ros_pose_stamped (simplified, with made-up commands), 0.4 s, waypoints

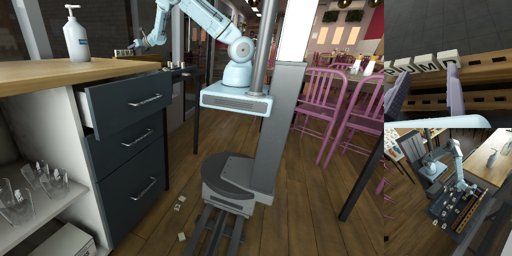R 762 -48 949, 92 9 -37, 7 -99 -7, 53. Base. Camera -127 988 982, 37 -83 -42, -91 -42 3
pose: {position: {x: 0.7624, y: -0.0484, z: 0.9491}, orientation: {x: -0.829, y: -0.012, z: -0.558, w: 0.049}}
gripper: {position: 0.0528}
base: {forward: 0.0000, left: 0.0000, turn_left: 0.000}

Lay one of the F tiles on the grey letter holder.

pose: {position: {x: 0.6995, y: -0.0248, z: 0.9145}, orientation: {x: -0.918, y: -0.048, z: -0.378, w: 0.111}}
gripper: {position: 0.0584}
base: {forward: 0.0000, left: -0.0001, turn_left: 0.000}
